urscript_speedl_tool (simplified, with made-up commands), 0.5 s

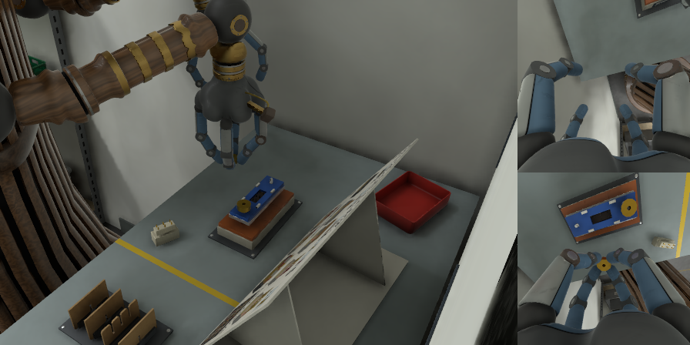R -43 562 809, 1 100 0, -100 1 8, 21, tips 0 -20 179, 21 0 179, 0 21 179, -20 0 179. L -49 512 1052, 29 95 -8, -8 -6 -100, 108, tips 0 64 179, 64 0 179, 0 -64 179, -64 0 179. Base. Camera 1485, 1 60 80, 100 -2 0

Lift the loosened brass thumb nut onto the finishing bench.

right: speedl(in_tool([-0.006, 0.083, 0.132, 0.00, 0.00, 0.45]), a=5)
right: rq_move(247)
right: set_thumb([0.000, 0.000, 0.000])
right: set_index([0.000, 0.000, 0.000])
right: set_middle([0.000, 0.000, 0.000])
right: set_ring([0.000, 0.000, 0.000])
left: speedl(in_tool([0.000, 0.000, 0.000, 0.00, 0.00, 0.00]), a=5)
left: rq_move(114)
left: set_thumb([0.000, 0.000, 0.000])
left: set_index([0.000, 0.000, 0.000])
left: set_middle([0.000, 0.000, 0.000])
left: set_ring([0.000, 0.000, 0.000])
set_base([0.000, 0.000, 0.000])
